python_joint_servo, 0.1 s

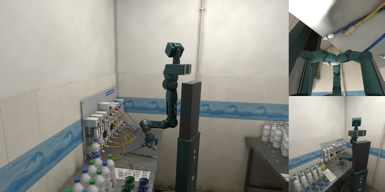R joints -56 -11 112 30 -112 115, 147 140 90, -4 -42 -91, 74 -62 26, 9, tips 0 -10 135, 8 4 134, -17 10 136. Torso joints 828. Base. Camera -641 1378 849, 57 -80 -20, -81 -59 1
arm.servo_j([-0.986, -0.194, 1.958, 0.525, -1.954, 2.009])
arm.gripper.move(0.009)
arm.move_thumb(0.000, -0.010, 0.135)
arm.move_index(0.008, 0.004, 0.134)
arm.move_middle(-0.017, 0.010, 0.136)
torso.move(0.828)
base.move(0.000, 0.000, 0.000)

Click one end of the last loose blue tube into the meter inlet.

arm.servo_j([-0.964, -0.234, 2.021, 0.385, -1.958, 2.209])
arm.gripper.move(0.000)
arm.move_thumb(0.000, 0.003, 0.124)
arm.move_index(-0.010, -0.005, 0.117)
arm.move_middle(0.008, -0.004, 0.117)
